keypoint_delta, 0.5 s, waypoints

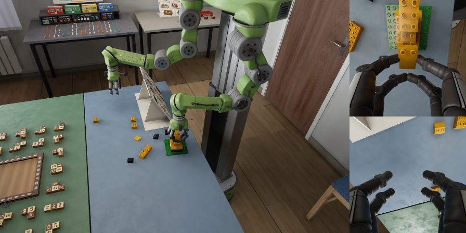R -361 905 1320, 0 100 0, -2 0 -100, 54, tips 19 -35 147, 18 35 147, -18 35 147, -18 -35 147. L 41 945 925, 0 100 0, 99 0 15, 25, tips 18 20 146, 18 -21 146, -18 -6 140, -18 5 140. Base. Camera 1074, 2 65 76, 100 -2 0

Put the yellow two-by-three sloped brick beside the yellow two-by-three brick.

R501500500498500504499499495i500501500m500501499r500500500 L497511519486500499515500503t500479491i499533483m500515492r500486492 B500500500
